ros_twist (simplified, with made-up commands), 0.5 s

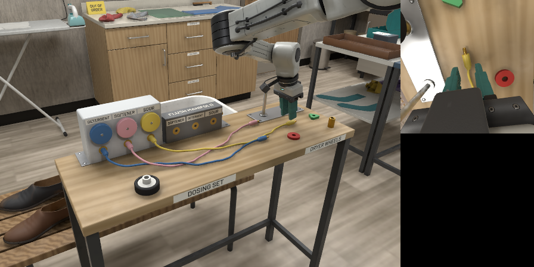R 762 -275 849, 0 -21 -98, -100 3 -1, 30. Camera -2 561 1342, 75 -46 -47, -52 -86 1

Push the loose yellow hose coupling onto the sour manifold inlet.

twist: {linear: {x: 0.000, y: -0.022, z: -0.060}, angular: {x: 0.00, y: 0.00, z: 0.06}}
gripper: {position: 0.030}
